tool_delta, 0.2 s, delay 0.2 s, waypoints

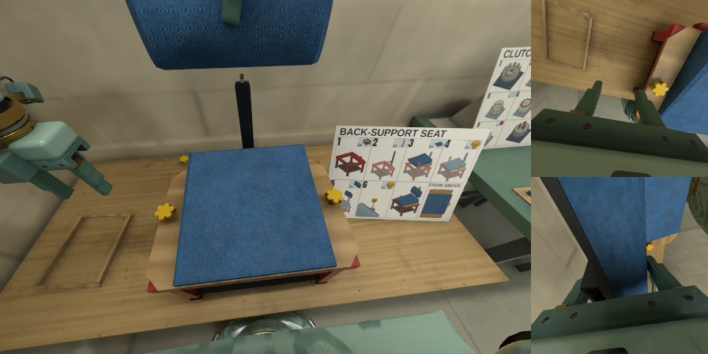R -46 44 336, -26 96 -4, 12 -1 -99, 83. L -320 260 181, 1 100 1, 99 -1 11, 56. Base. Camera 568, 0 78 62, 100 0 0

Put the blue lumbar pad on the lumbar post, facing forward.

R508500529500501500490 L500500500 B500500500
